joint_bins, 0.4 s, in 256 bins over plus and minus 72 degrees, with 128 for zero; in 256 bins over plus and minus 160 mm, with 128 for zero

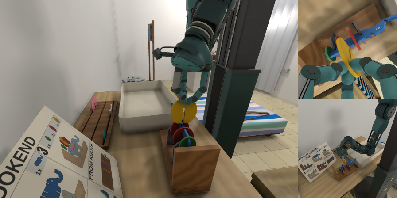R joints -87 8 128 -32 -107 -149, 154 327 238, 2 -3 -100, -79 -61 1, 1, tips 0 -7 151, 11 7 152, -5 3 152. Torso joints 783. Base. Camera 230 681 404, 8 -90 -42, -100 -7 -2

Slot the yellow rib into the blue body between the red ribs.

128 126 125 128 131 131 35 128 128 128 128 128 128 128 128 128 128 128 128 128
